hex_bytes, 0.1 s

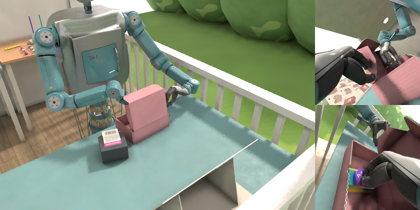R -105 804 1120, 7 100 2, 98 -7 19, 9, tips 16 35 124, 21 59 125, 4 59 125. L 39 751 1167, -55 51 -66, 32 86 39, 24, tips 16 -27 124, 20 -64 124, 4 -68 125. Base. Camera 1628, -1 55 84, 100 2 0

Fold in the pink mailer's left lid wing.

800800800800800800DF080080080080080080080080080080B7B088A800800800AEE80080080080D7F680B800800800800800800
